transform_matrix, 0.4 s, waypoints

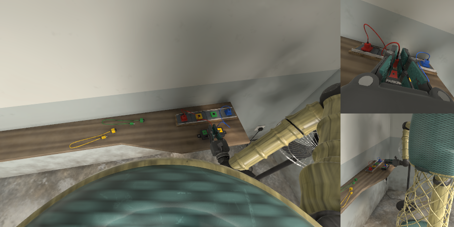R 556 -226 92, 98 18 -6, 18 -98 0, 12. Head 1 55. Camera 123 2 847, 58 1 -81, 2 -100 0
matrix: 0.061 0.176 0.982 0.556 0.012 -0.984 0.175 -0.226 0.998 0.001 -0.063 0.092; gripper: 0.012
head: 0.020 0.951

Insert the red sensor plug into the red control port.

matrix: 0.061 0.175 0.983 0.560 0.010 -0.985 0.175 -0.232 0.998 -0.001 -0.062 0.073; gripper: 0.000
head: 0.022 0.950
